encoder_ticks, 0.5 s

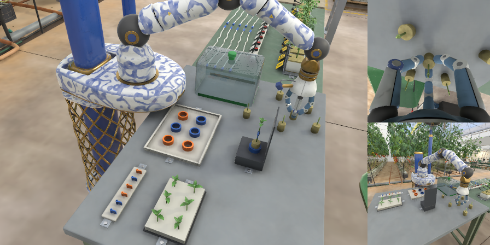R joints -26 61 -22 62 21 60 -86, 641 161 51, 0 -1 -100, -1 100 -1, 23, tips 0 -20 146, 17 10 146, -16 9 146. Torso joints 589. Base. Camera 631 -802 719, -32 69 -65, 90 44 3
1747,2741,1802,2758,2290,2735,1072,23,0,-20,146,17,10,146,-16,9,146,589,0,0,2048

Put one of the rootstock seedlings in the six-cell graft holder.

1747,2548,1800,3077,2266,2612,992,8,0,-17,146,14,8,145,-14,8,145,589,0,0,2048
